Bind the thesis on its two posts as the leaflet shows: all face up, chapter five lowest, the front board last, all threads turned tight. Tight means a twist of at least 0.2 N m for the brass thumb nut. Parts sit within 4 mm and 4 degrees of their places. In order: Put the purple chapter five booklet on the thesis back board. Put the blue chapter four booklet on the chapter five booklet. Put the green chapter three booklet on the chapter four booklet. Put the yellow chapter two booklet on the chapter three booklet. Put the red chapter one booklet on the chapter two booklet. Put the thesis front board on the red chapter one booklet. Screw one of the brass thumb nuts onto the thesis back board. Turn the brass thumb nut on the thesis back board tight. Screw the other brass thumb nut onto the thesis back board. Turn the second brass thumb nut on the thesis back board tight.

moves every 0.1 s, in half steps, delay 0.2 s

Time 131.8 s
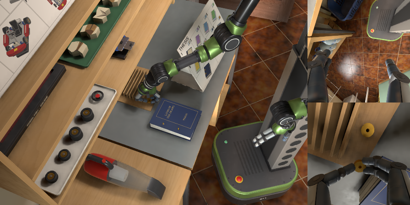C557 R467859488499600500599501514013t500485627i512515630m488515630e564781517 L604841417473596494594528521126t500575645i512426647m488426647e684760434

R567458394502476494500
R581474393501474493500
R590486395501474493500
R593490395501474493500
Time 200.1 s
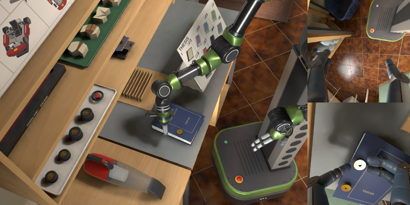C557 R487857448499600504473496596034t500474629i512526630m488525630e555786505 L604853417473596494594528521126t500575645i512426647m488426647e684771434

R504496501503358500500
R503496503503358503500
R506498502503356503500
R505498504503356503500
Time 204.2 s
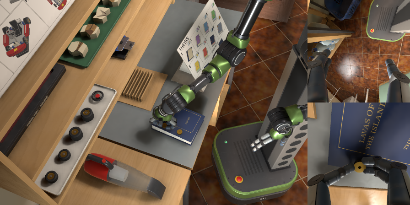C557 R487859449504600499594496465014t500484628i512514630m488515629e564789499 L604853417473596494594528521126t500575645i512426647m488426647e684771434

R503496500503644500500
R503496500500646500500
R503494500498646499500
R504494501496644499500
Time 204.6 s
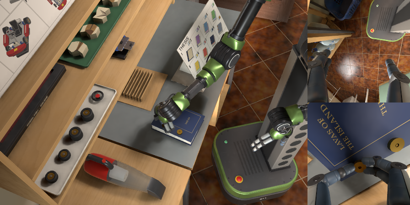C557 R487859450501600496538496407013t500484627i512514629m488515629e553779490 L604853417473596494594528521126t500575645i512426647m488426647e684771434

R503494500496644499500
R502494501497644500500
R502494501498644499500
R502494501500644497500
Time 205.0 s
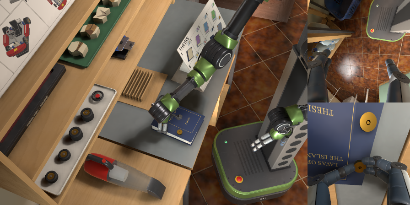C557 R487859449496600494457493410013t500485627i512514629m488515629e544771487 L604853417473596494594528521126t500575645i512426647m488426647e684771434

R502494501500646497500
R500494500498646496500
R500494500499646494500
R500496500498644493500
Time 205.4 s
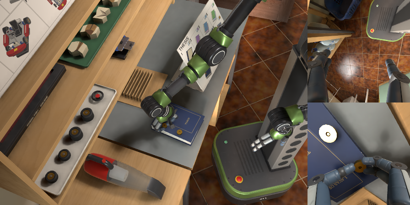C557 R487859449493600499405493471013t500485627i512514630m488515629e541771491 L604853417473596494594528521126t500575645i512426647m488426647e684771434

R500496500495644493500
R502496501494646495500
R502496501494646498500t500516490i500487492
R502496501496646499500
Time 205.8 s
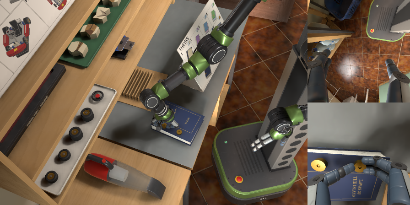C557 R487859449496600504414495551013t500485627i512514630m488515629e546779499 L604853417473596494594528521126t500575645i512426647m488426647e684771434

R502496501496646502500
R502496501496646502500
R503496503496644502500
R502496501496640502500
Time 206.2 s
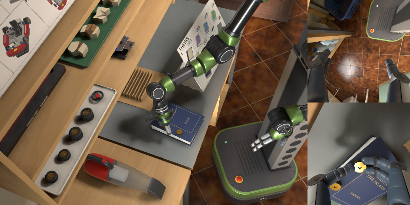C557 R487859449500600505480495598013t500485627i512514629m488515629e558788506 L604853417473596494594528521126t500575645i512426647m488426647e684771434

R503496500496634505500
R501494498496602505500
R503494497496560505500
hold
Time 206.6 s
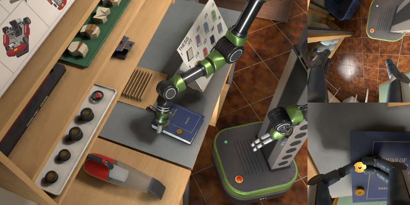C557 R487859449503600504556495583013t500485627i512514629m488515629e567792509 L604853417473596494594528521126t500575645i512426647m488426647e684771434

hold
hold
hold
R501494498t500511494i500491496m500491496
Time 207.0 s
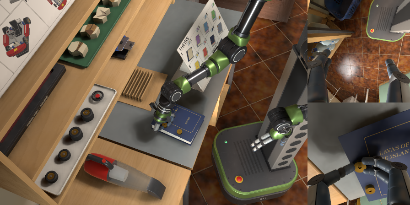C557 R487859449503600502569497572013t500485627i512514629m488515629e568793509 L604853417473596494594528521126t500575645i512426647m488426647e684771434

R501490498t500503499i500497499m500498499
R501486498499486502500t500499500i500501500m500501500
R501484498499466502500t500498500i500502500m500502500
R503486500502428501500t500497499i500503499m500503499
R503490500502394501500t500495499i500505499m500505499
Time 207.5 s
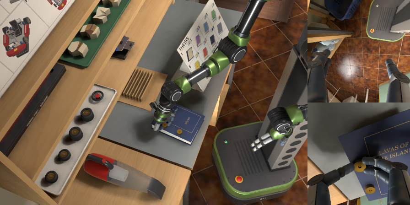C557 R487858449502600502567497575017t500482628i512517631m488517630e568793509 L604853417473596494594528521126t500575645i512426647m488426647e684771434

R502496501500370500500t500492500i500508499m500508499
R500498500498360499500t500494501i500507500m500506500
R500498500497356497500i500504501m500504501
R501498498497356497500t500498501
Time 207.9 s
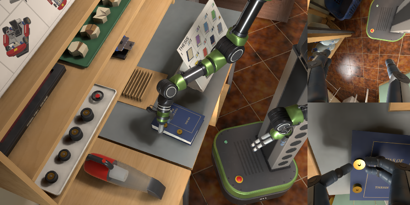C557 R487857449500600504514496599030t500476628i512523630m488523629e561790508 L604853417473596494594528521126t500575645i512426647m488426647e684771434

R503498500500356497500
R504496501501356498500
R506496502503356500500
R506496502502358501500
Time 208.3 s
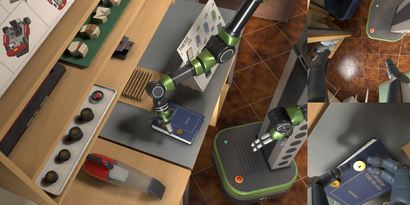C557 R487857449497600503436496577035t500473629i512526631m488526630e549782501 L604853417473596494594528521126t500575645i512426647m488426647e684771434

R506498502503358503500
R506498502503358503500
R505498504502356501500
R503496503502356501500
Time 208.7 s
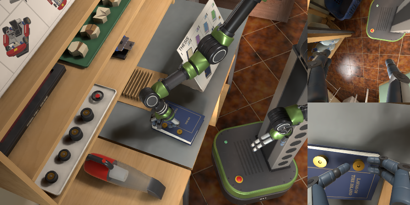C557 R487857449493600500400493505035t500473629i512526631m488526630e542773493 L604853417473596494594528521126t500575645i512426647m488426647e684771434

R502496504501356498500
R502498504503356500500
R502498504504356498500
R502498504506358499500
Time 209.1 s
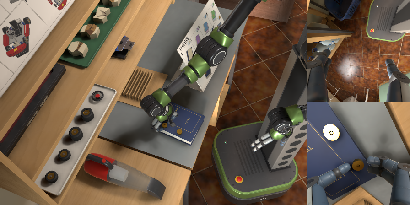C557 R487857449495600494429493430035t500473629i512526631m488526630e543771488 L604853417473596494594528521126t500575645i512426647m488426647e684771434

R502498501507358501500
R500500503507358501500
R502500501506356502500
R500498503505356504500
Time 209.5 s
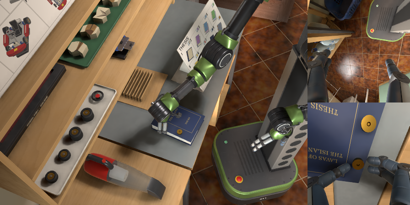C557 R487857449501600495503495400035t500473629i512526631m488526630e551778489 L604853417473596494594528521126t500575645i512426647m488426647e684771434

R503498503502356504500
R500498503500356503500
R500498503499356502500
R499498502497358503500
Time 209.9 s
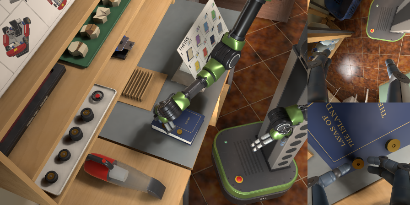C557 R487857449504600498576496435035t500473629i512526631m488526630e562787497 L604853417473596494594528521126t500575645i512426647m488426647e683771434

R500498500497362503500
R500498500497368503500
R497498500496402505500
R497498500496444505500
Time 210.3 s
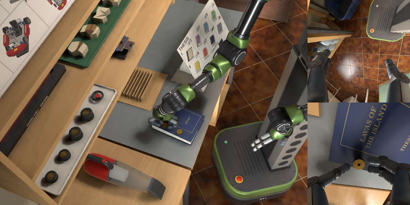C557 R487857449504600502599495511035t500473629i512526631m488526630e569792506 L604853417473596494594528521126t500575645i512426647m488426647e684771434

hold
hold
hold
hold
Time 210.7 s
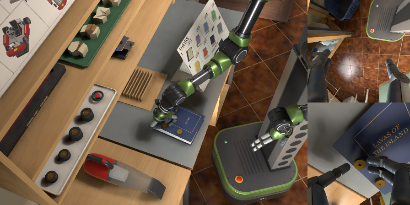C557 R486857449502600502590498543035t500473629i512526631m488526630e570793508 L604853417473596494594528521126t500575645i512426647m488426647e684771434

R503502503t500504500i500495500m500495500
R503506503
R503508503t500504500i500495500m500495500
Rt500504500i500495500m500495500
R502504501500502500500t500504500i500495500m500495500
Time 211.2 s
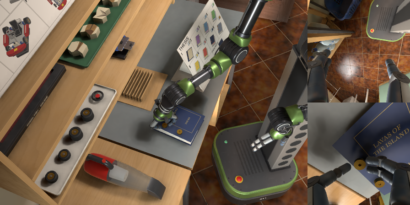C557 R487858449502600501590498543028t500477629i512522631m488522630e570793508 L604853417473596494594528521126t500575645i512426647m488426647e684771434

R502502501500506500500t500504500i500495500m500495500
R502500501500514500500t500504501i500498500m500495500
R502498501500530500500t500499500m500500501
R502500501500564497500t500507496i500494497m500495497
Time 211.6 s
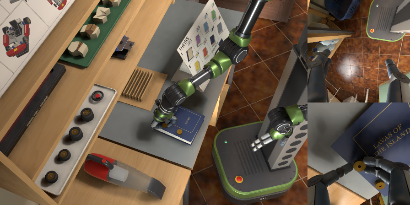C557 R487858449502600501591498542019t500481629i512517631m488517631e570793508 L604853417473596494594528521126t500575645i512426647m488426647e684771434

R502500501501598498500t500513491i500489494m500490494
R502500501500624500500t500515491m500489494
R502498501502638501500t500515490i500489494m500489494
R502496501500642503500t500516489i500488494m500488493
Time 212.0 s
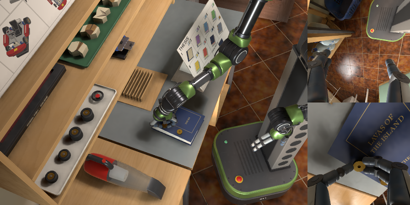C557 R487859450504600500600496504016t500482628i512515630m488515630e568791504 L604853417473596494594528521126t500575645i512426647m488426647e684771434

R503496503503644503500t500518488i500487493m500486492
R503496503503644503500t500517489m500486493
R502496501503644500500i500489495
R503496500498644499500
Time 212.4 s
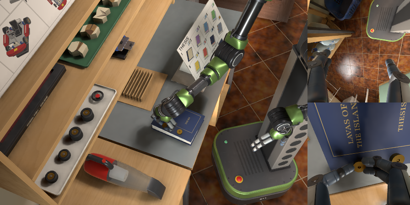C557 R487859450503600497572496430014t500483627i512513629m488515629e560785495 L604853417473596494594528521126t500575645i512426647m488426647e684771434

R503494500497644497500
R503494500496644499500
R503494500496644499500
R503494500498646499500
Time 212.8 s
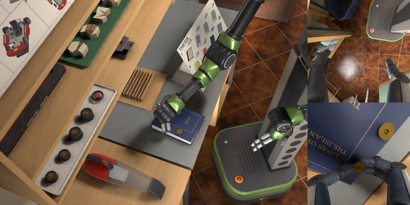C557 R487859450499600494497494400014t500483627i512513629m488515629e548775488 L604853417473596494594528521126t500575645i512426647m488426647e684771434

R503494500498646499500
R503494500500644497500
R503496500500644497500
R501496498498644496500t500516491i500489494m500485492
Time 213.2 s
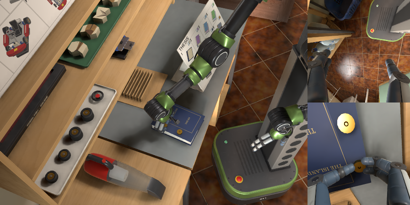C557 R487859449494600496424493435013t500484626i512513629m488515630e541770488 L604853417473596494594528521126t500575645i512426647m488426647e684771434

R501496498497646495500
R500496500495644493500
R500496500495644493500
R500496500494644495500
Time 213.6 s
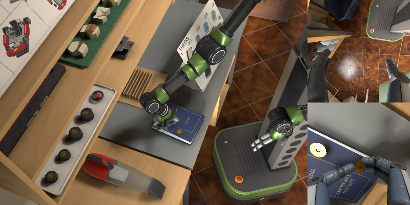C557 R487859449494600502401493512013t500484627i512513629m488515630e543775495 L604853417473596494594528521126t500575645i512426647m488426647e684771434

R500496500494646498500
R500496500496646499500
R502496501494646501500
R502496501496644502500
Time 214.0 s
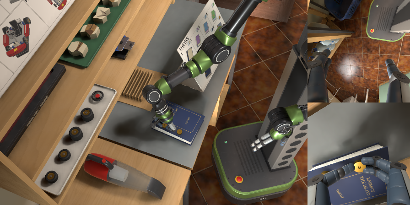C557 R487859449498600504442495581013t500484627i512513629m488515630e553785504 L604853417473596494594528521126t500575645i512426647m488426647e684771434

R502496501496644502500
R502496501497640503500
R500496500496636505500m500486491
R501496498496602505500
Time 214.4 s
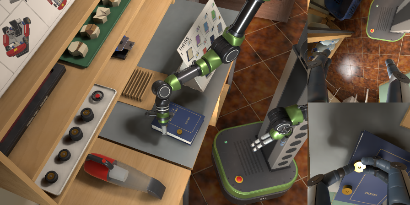C557 R487859449502600505521495598013t500484627i512513629m488515630e564791508 L604853417473596494594528521126t500575645i512426647m488426647e684771434

R501496498496560505500
R501496498
hold
hold
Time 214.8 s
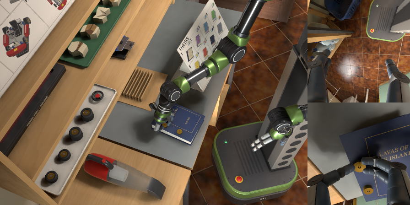C557 R487859450503600502568496573013t500484627i512514629m488515629e568793509 L604853417473596494594528521126t500575645i512426647m488426647e684771434

hold
R501494498t500510494i500492496m500490494
R501492498499498502500t500502499i500498499m500497499
R501488498499484502500t500499500i500501500m500501500
R501484498500464500500t500498500i500502500m500502500
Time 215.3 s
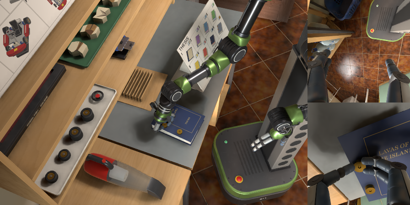C557 R487859449502600502570497572014t500483627i512514630m488515630e569793509 L604853417473596494594528521126t500575645i512426647m488426647e684771434

R503486500502428501500t500497499i500503499m500503499
R503488500500394500500t500495500i500506499m500505499
R502492501500370500500t500492501i500509499m500509499
R503498500498360499500t500495501m500507500
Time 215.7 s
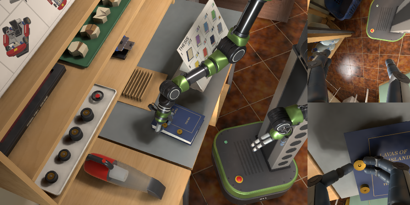C557 R487857449501600504541496591022t500479627i512519630m488519630e566792509 L604853417473596494594528521126t500575645i512426647m488426647e684771434

R500498500498358499500t500497502i500504501m500504501
R501498498497356497500
R503498500498356499500t500499501
R504498501500356497500
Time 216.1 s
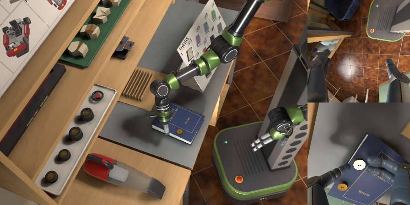C557 R487857449498600504463496593035t500474629i512526631m488526630e556787505 L604853417473596494594528521126t500575645i512426647m488426647e684771434

R506498502503358500500
R506496502504358501500
R506496502503358503500
R505496504502356501500
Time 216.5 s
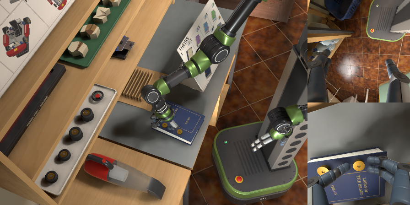C557 R487857449495600502407494535035t500473630i512526631m488526631e545777497 L604853417473596494594528521126t500575645i512426647m488426647e684771434

R505498504502356501500
R505498504502356501500
R503498503503358500500
R502498504503358500500
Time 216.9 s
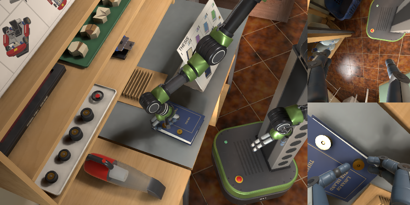C557 R487857449494600496411493455035t500473630i512526631m488526631e542771490 L604853417473596494594528521126t500575645i512426647m488426647e684771434

R502498504504356498500
R502498504507356498500
R500498503508356499500
R500500503507356501500
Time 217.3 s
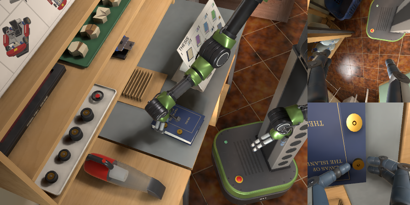C557 R487857449499600494473494404035t500473630i512526631m488526631e547774488 L604853417473596494594528521126t500575645i512426647m488426647e684771434

R500500503506356502500
R500498503503356503500
R502498501500356503500
R500498503500358503500
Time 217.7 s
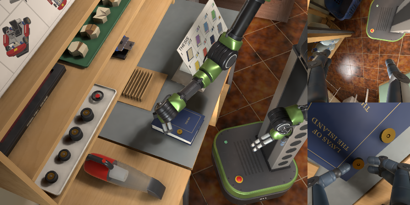C557 R487857449503600498553496415035t500473630i512526631m488526631e557783493 L604853417473596494594528521126t500575645i512426647m488426647e684771434

R502498501497358503500
R500498503497358503500
R500498500497360503500
R500498500497368503500
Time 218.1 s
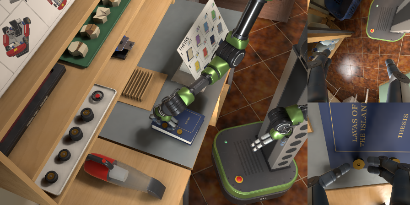C557 R487857449505600501598495481035t500473630i512526631m488526631e566790502 L604853417473596494594528521126t500575645i512426647m488426647e684771434

R497498500496402505500
hold
R499498502496478502500
hold
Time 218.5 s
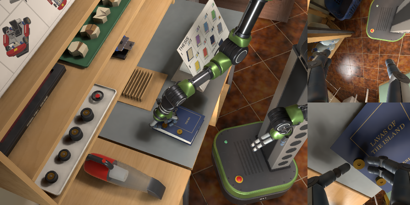C557 R487857450503600502591497541035t500473630i512526631m488526631e570793508 L604853417473596494594528521126t500575645i512426647m488426647e684771434

hold
hold
hold
R502504501t500505500i500495500m500495500
R503508500
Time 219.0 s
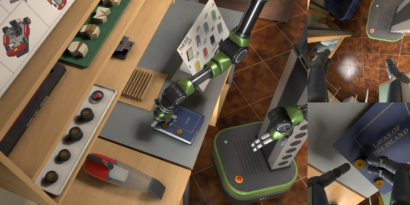C557 R487857449502600501590497543035t500473630i512526631m488526631e570793508 L604853417473596494594528521126t500575645i512426647m488426647e684771434

R503508500t500505500i500495500m500495500
R503506500t500505500i500495500m500495500
R502504501500502500500t500505500i500495500m500495500
R502502501500506500500t500505500i500495500m500495500
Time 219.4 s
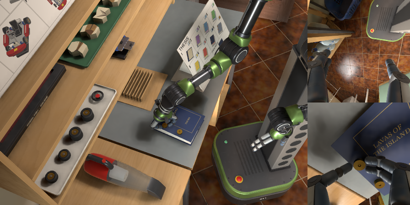C557 R487858449503600501590497543023t500479630i512520631m488520631e570793508 L604853417473596494594528521126t500575645i512426647m488426647e684771434

R502500501500514500500t500500499i500500499m500495500
R502500501500530500500t500499500m500498500
R502500501500564500500t500508495i500494497m500495497
R500500503501598498500t500514492i500490496m500492495
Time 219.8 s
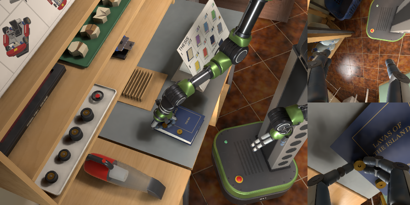C557 R487859449503600501593497536019t500481630i512518630m488516631e570793508 L604853417473596494594528521126t500575645i512426647m488426647e684771434

R500500503502624501500t500512493i500492497m500493496
R502498504502638501500t500513493i500491496m500493496
R503498503503642503500t500514492i500489495m500491495
R503498503502644501500t500516491i500488495m500490495
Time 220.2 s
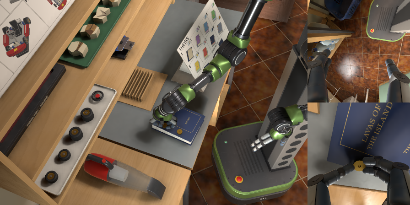C557 R487859449504600499597496475015t500483628i512517630m488515630e566790502 L604853417473596494594528521126t500575645i512426647m488426647e684771434

R505498504502644501500t500517489i500486493m500489494
R506498502500644500500t500519487i500485492m500488493
R506496502500644497500
R506496502498644499500t500518488
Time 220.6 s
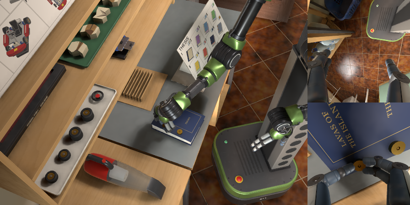C557 R487859450501600496547496412014t500484628i512516629m488514629e557782492 L604853417473596494594528521126t500575645i512426647m488426647e684771434

R507496501498644499500t500518489
R506496499497644500500
R506496499496646499500
R506496499498646499500
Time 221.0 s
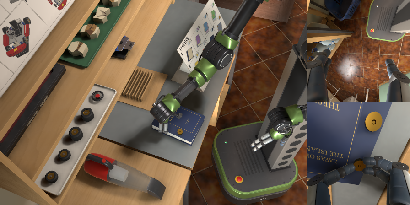C557 R487859450497600495467494406014t500484627i512517629m488514629e546773487 L604853417473596494594528521126t500575645i512426647m488426647e684771434

R503496500498644499500
R503496500500644497500
R501496498498644496500
R500496497497646495500
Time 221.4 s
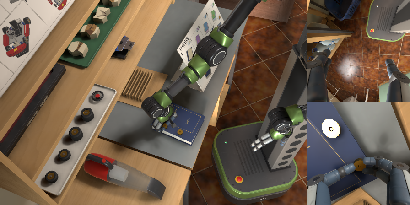C557 R487859450493600499408493461014t500484627i512517630m488514629e541770490 L604853417473596494594528521126t500575645i512426647m488426647e684771434

R500496497497646495500
R498496499497644495500
R498496499495644496500t500517490i500483491
R498496499494646498500
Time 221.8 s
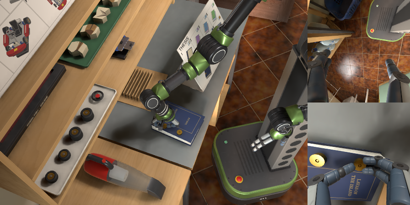C557 R487859449496600503409495542013t500485627i512517630m488512629e545777497 L604853417473596494594528521126t500575645i512426647m488426647e684771434

R501496498494646501500
R500496500496646502500
R502496501496646502500
R502496501496646502500
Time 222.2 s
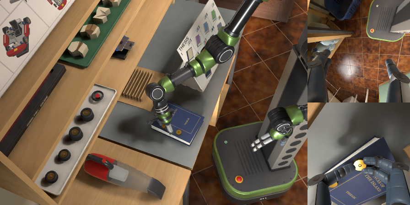C557 R487859449499600505469495595013t500485627i512517630m488512629e556787505 L604853417473596494594528521126t500575645i512426647m488426647e684771434

R502496501497642503500
R503496500497636503500
R503496497496604505500
R501496496496562505500i500486491m500485492
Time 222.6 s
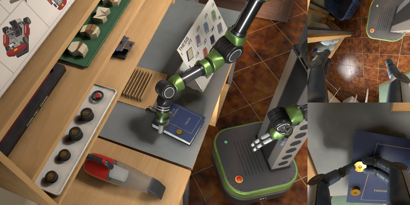C557 R487859450503600504548495588013t500485627i512514629m488516630e566792509 L604853417473596494594528521126t500575645i512426647m488426647e684771434

hold
Rt500515491i500489492m500482491
hold
hold
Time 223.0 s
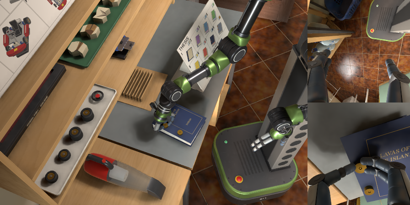C557 R487859449503600501570497572012t500486627i512512629m488518630e568793509 L604853417473596494594528521126t500575645i512426647m488426647e684771434

R501494498t500510495i500493496m500487495
R501492498t500502499i500498499m500496499
R501488498t500499500i500501500m500501500
R501484498t500498500i500503500m500502500
R501472498t500497500i500504499m500503500
